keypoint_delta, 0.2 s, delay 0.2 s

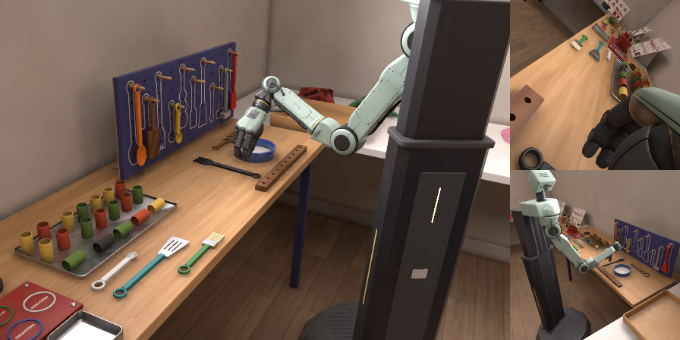R 3 667 1588, -18 98 -6, -47 -14 -87, 28, tips 19 33 148, 31 80 150, 8 80 150, -13 48 79. Base. Camera 744, 2 42 91, 100 -5 0

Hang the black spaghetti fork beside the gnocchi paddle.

R468527496527500504533509515t500504500i499497500m500497499r500500500 B500500500
